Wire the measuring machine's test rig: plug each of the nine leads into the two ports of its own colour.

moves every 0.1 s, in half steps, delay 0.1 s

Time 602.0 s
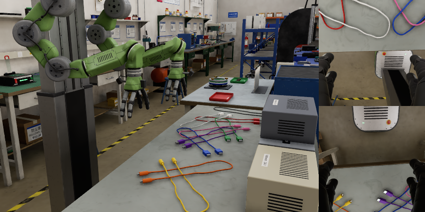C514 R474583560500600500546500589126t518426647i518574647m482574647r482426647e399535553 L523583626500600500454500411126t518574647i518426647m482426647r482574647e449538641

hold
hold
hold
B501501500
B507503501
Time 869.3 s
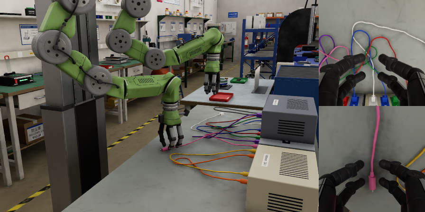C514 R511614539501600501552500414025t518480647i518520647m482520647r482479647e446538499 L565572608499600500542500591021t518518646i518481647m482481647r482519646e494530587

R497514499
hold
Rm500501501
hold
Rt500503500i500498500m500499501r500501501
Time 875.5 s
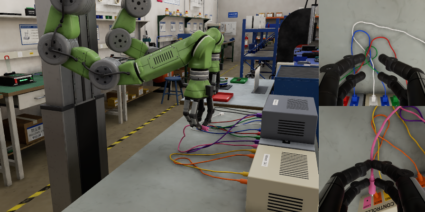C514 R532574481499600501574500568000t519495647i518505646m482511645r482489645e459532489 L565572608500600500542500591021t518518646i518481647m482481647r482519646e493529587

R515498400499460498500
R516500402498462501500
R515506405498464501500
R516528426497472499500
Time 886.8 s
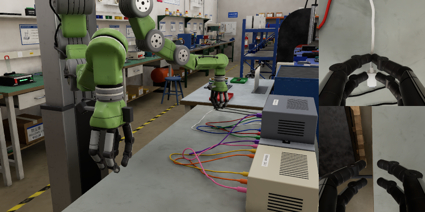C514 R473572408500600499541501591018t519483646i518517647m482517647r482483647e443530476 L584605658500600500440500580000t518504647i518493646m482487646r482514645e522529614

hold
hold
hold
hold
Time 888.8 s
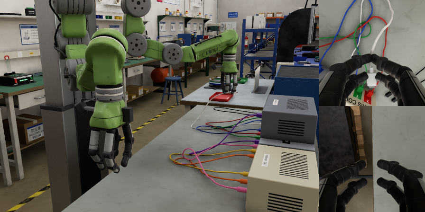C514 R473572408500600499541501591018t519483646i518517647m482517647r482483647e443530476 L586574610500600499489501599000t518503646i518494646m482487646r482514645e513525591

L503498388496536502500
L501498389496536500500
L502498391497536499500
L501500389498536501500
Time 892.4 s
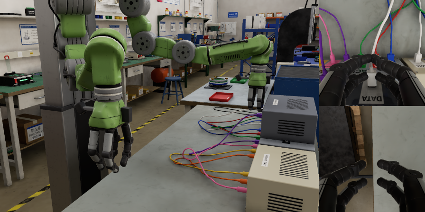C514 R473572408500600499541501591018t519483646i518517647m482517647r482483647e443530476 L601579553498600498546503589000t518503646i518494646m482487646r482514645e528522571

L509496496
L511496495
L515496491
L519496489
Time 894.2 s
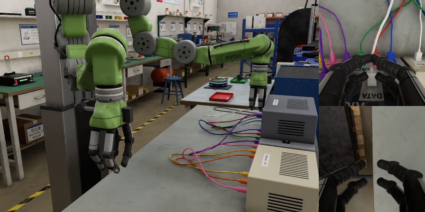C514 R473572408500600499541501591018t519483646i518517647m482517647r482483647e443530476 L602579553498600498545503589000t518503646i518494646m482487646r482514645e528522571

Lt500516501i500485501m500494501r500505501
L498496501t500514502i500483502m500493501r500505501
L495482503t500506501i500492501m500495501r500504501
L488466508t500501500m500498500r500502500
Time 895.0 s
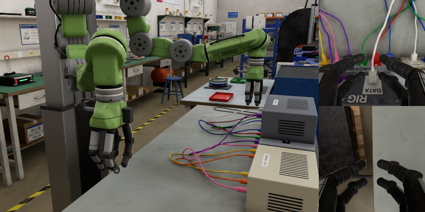C514 R473572408500600500541501591018t519483646i518517647m482517647r482483647e443530476 L597572555499600497545503589024t518520647i518480646m482480647r482520647e523521572

L420500537
L424500536
L437502530
L453502522
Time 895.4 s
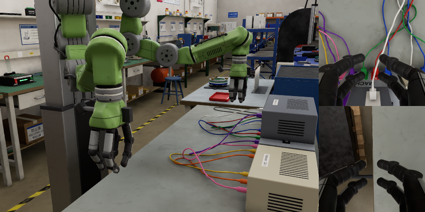C514 R473572408500600499541501591018t519483646i518517647m482517647r482483647e443531475 L582571562500600497545503589024t518520647i518480646m482480647r482519647e508525576

L474502514
hold
hold
hold
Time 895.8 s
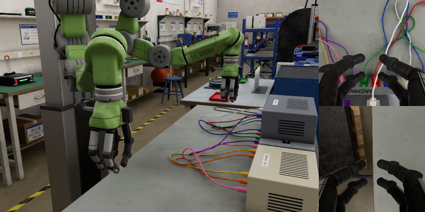C514 R473572408500600499541501591018t519483646i518517647m482517647r482483647e443531475 L576571565499600497545503589024t518520647i518480646m482480647r482519647e503526578

hold
B505506500
B513518500
B522531500
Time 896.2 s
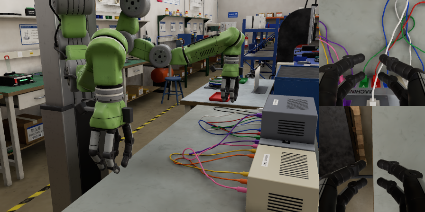C514 R474572408500600500541500591018t519483646i518517647m482517647r482483647e443531476 L576571565499600498545503589024t518520647i518480646m482480647r482519647e503526578

B528541500
B533547500
B536550500
B535549500
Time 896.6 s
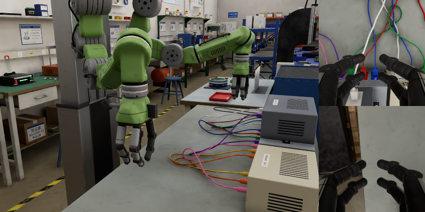C514 R490572418500600499541501591018t519483646i518517647m482517647r482483647e459531486 L593571575499600497545503589024t518520647i518480646m482480647r482519647e520526588

L493496494 B531543499
B524534499
B516522500
B507510500
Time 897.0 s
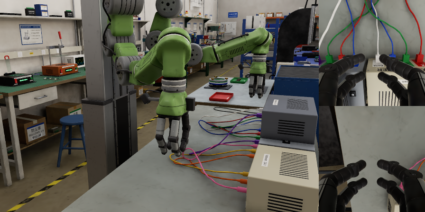C514 R510571429499600499541501591018t519483646i518517647m482517647r482483647e479531496 L613572586498600497546504589024t518520647i518480646m482480647r482519647e539526598

hold
hold
hold
hold
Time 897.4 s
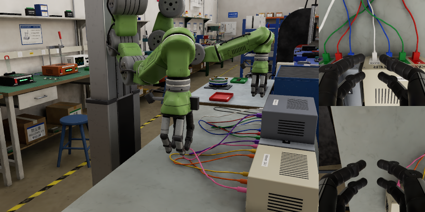C514 R511572430500600499541501591018t519483646i518517647m482517647r482483647e481531498 L614571586499600497546503589024t518520647i518480646m482480647r482519647e541526600

hold
hold
hold
hold
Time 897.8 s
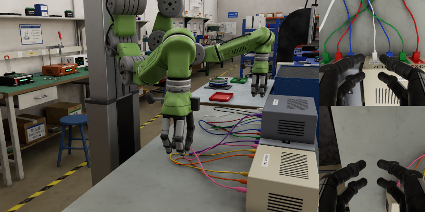C514 R512572430500600500541501591018t519483646i518517647m482517647r482483647e481531497 L615572586498600497546503589024t518520647i518480646m482480647r482519647e542526600

hold
hold
L511500524500502500500t500503500i500497500m500497500r500503500
L525502553500504500500
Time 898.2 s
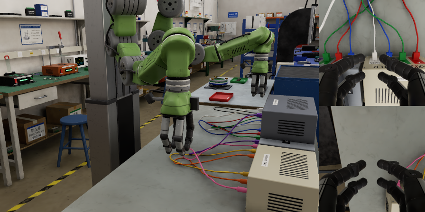C514 R512572430500600499541501591018t519483646i518517647m482517647r482483647e481531498 L615571586499600497546503589024t518520647i518480646m482480647r482519647e542526600

L537502578502506499500
L542502591502508499500
L546502598501508497500
L544502599501508497500
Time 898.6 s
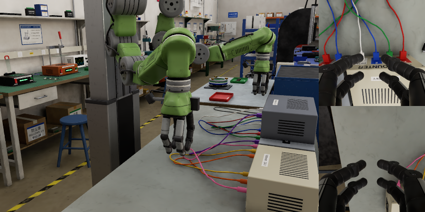C514 R512572430500600500541501591018t519483646i518517647m482517647r482483647e481531498 L620572598498600498548503587029t518523647i518477646m482478647r482522647e547526603

L544502599503508496500
L546500598503508496500
L546500598503506496500
L546502598503506496500
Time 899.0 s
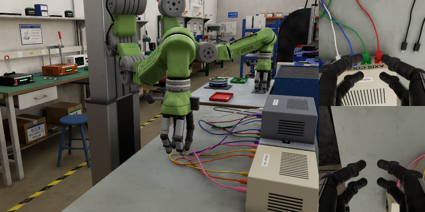C514 R512572430500600499541501591018t519483646i518517647m482517647r482483647e481531498 L631573620499600498554502584030t518523647i518477646m482478647r482522647e557525610

L545506596504508498500
L543512592504508498500
L532536573503506496500
L521564550
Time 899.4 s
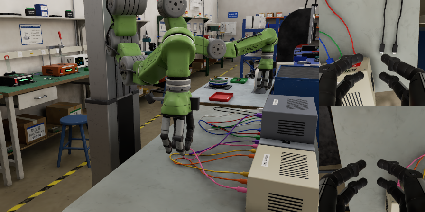C514 R512572430500600499541501591018t519483646i518517647m482517647r482483647e481531498 L641575640498600499558501581030t518523647i518477646m482478647r482522647e568522619

L509584524
L503588507
L499578498
L498560496501502497500
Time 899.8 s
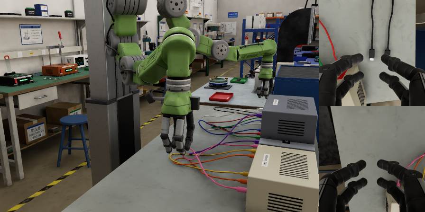C514 R512572430500600499541501591018t519483646i518517647m482517647r482483647e481531498 L644590647499600499559501580030t518523647i518477646m482478647r482522647e571524623

L498534496
hold
hold
hold
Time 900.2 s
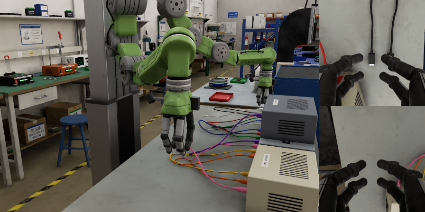C514 R512572430500600499541501591018t519483646i518517647m482517647r482483647e481531498 L644598647499600500560501580030t518523647i518477646m482478647r482522647e571526623

hold
hold
L497496499
hold
L497496499
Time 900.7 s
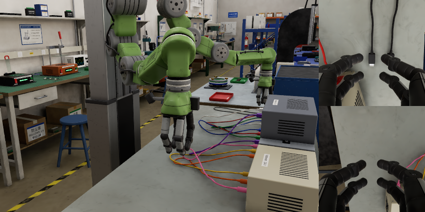C514 R512572430500600499541501591018t519483646i518517647m482517647r482483647e481531498 L644598647500600500560500580030t518523647i518477646m482478647r482522647e571527623

hold
hold
L493526503
L486554509500498500500
L485570509
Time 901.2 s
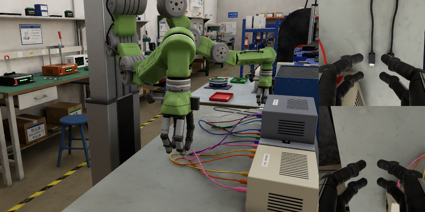C514 R512572430500600499541501591018t519483646i518517647m482517647r482483647e481531498 L644600647500600500560500580030t518523647i518477646m482478647r482522647e571527623

L488566508
L492554506
L495540503
L497522499
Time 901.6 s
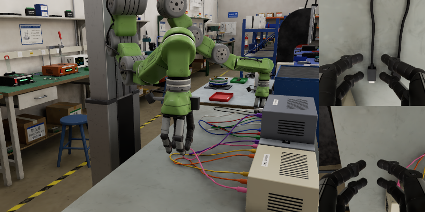C514 R512572430500600499541501591018t519483646i518517647m482517646r482483647e481531498 L642612649499600499559501580030t518523647i518477646m482478647r482522647e572528624

L497506499
hold
Lr500501500
Lt500497500i500502500m500502500r500498500
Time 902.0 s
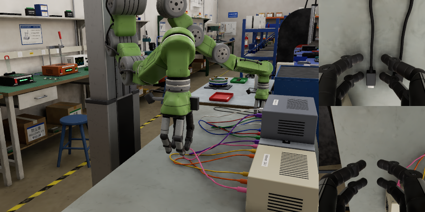C514 R512572430500600499541501591018t519483646i518517647m482517647r482483647e481531498 L642616649500600500559500580029t518523647i518477646m482478646r482522646e573528625

Lt500495500i500504500m500505500r500495500
hold
Lt500495500i500504500r500495500
Lt500495500i500504500m500504500r500495500
Lt500495500i500504500m500504500r500495500
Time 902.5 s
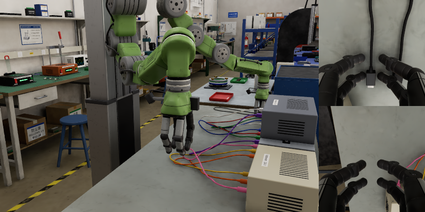C514 R512572430500600499541501591018t519483646i518517647m482517647r482483647e481531498 L642616649500600500559500580021t518518647i518481646m482482646r482518646e573528624

Lt500495500i500504500m500504500r500495500
Lt500495500i500504500m500499500r500501500
Lt500495500i500504500m500499500
Lt500495500i500504500r500501500
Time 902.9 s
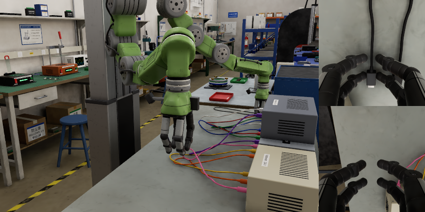C514 R512572430500600499541501591018t519483646i518517647m482517647r482483647e481531498 L642616649500600500559500580011t518512647i518485646m482484647r482515647e573528624

Lt500495500i500504500
Lt500495500i500504500
Lt500495500i500504500
Lt500495500i500505500
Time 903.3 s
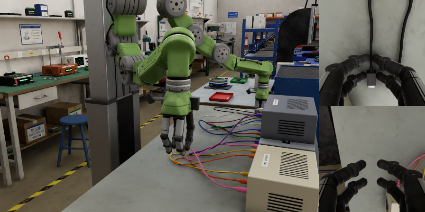C514 R512572430500600499541501591018t519483646i518517647m482517647r482483647e481531498 L642616649500600500559500580002t518507647i518489646m482483646r482516647e573528624

Lt500494500
Li500506499
Lt500497499i500505499
Lt500485492i500520490m500518493r500482493
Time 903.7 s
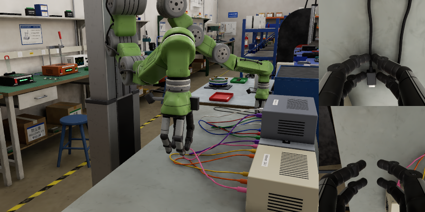C514 R512572430500600499541501591018t519483646i518517647m482517647r482483647e481531498 L642615649500600500559499580000t518505648i518489648m482483647r482516647e573528624

Lt500474484i500536478m500534483r500466482
Lt500466476i500545466m500543472r500457471
hold
hold
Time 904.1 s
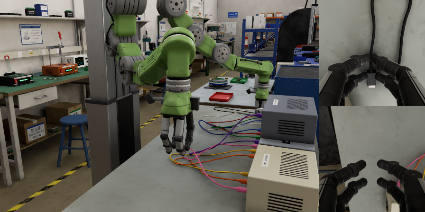C514 R512572430500600499541501591018t519483646i518517647m482517647r482483647e481531498 L642616649500600500559500580000t518504647i518491647m482485646r482513646e573528624

L495502498
L495488498
L495468498
L497446499
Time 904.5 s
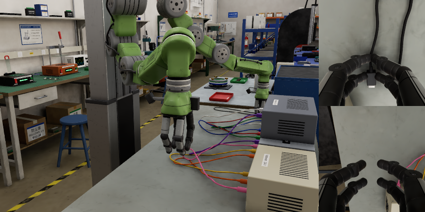C514 R512572430500600499541501591018t519483646i518517647m482517647r482483647e481531498 L642614649500600500559500580000t519503647i518492647m482486646r482513646e573528624

L496438500
L496444500
L497458499t500469478e496500497
L497478499
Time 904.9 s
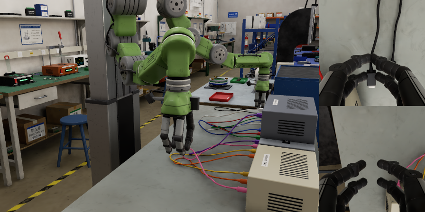C514 R512572430500600499541501591018t519483646i518517647m482517647r482483647e481531498 L641603649500600500559500580000t518502647i518493646m482486646r482513646e569529623

hold
hold
L498498501
hold
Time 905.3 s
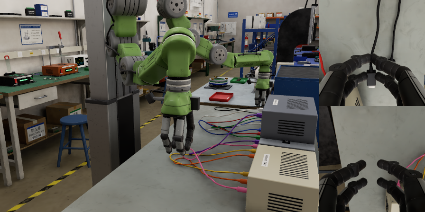C514 R512572430500600499541501591018t519483646i518517647m482517647r482483647e481531498 L641602649500600500559500580000t518502647i518493646m482486646r482513646e569529623

hold
hold
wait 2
L498478501
L496454500
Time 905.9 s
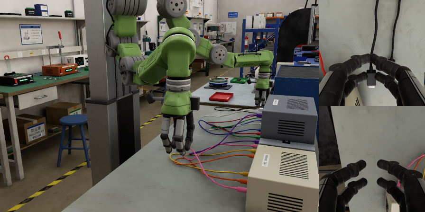C514 R512572430500600499541501591018t519483646i518517647m482517647r482483647e481531498 L641601649500600500559500580000t519502647i518493646m482486646r482513646e569529623

L497428499
L496416500
L498408501
L498412501
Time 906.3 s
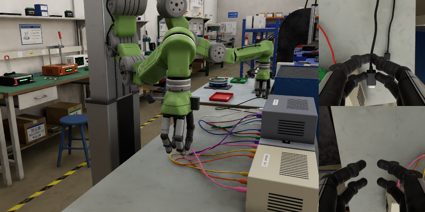C514 R512572430500600499541501591018t519483646i518517647m482517647r482483647e481531498 L641587649500600500559500580000t519502647i518493646m482486646r482513646e568527623

L499430498
L499450498
L497472499
hold
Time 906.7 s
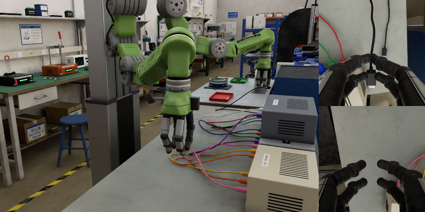C514 R512572430500600499541501591018t519483646i518517647m482517647r482483647e481531498 L641574649500600500559500580000t519502647i518493646m482486646r482513646e569522623

hold
hold
L498498501 B497497500
B489488500
B480477500
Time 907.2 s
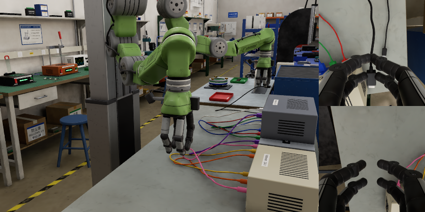C514 R512572430500600499541501591018t519483646i518517647m482517647r482483647e481531497 L641574649500600500559500580000t519502647i518493646m482486646r482513646e569521623

B477472500
B480476500
B489487500
hold
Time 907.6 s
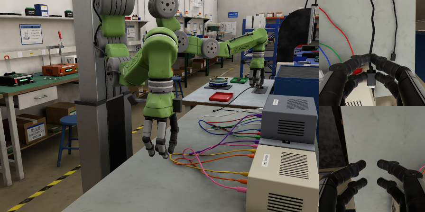C514 R499572424500600500541500591018t519483646i518517647m482517647r482483647e469531492 L628572643500600500559500581000t519502647i518493646m482486646r482513646e557521618

hold
hold
hold
hold
